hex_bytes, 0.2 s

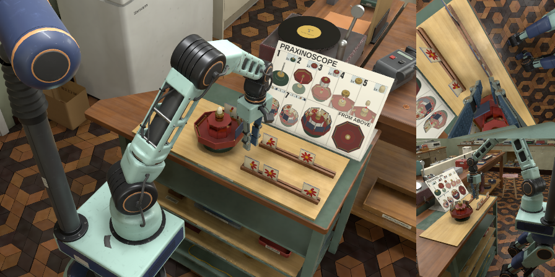R 142 1061 1071, 0 100 0, -75 0 -66, 22. Base. Camera 1996, 0 70 71, 100 0 0

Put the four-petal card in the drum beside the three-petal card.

89B83E98D8058005AAD72800800800
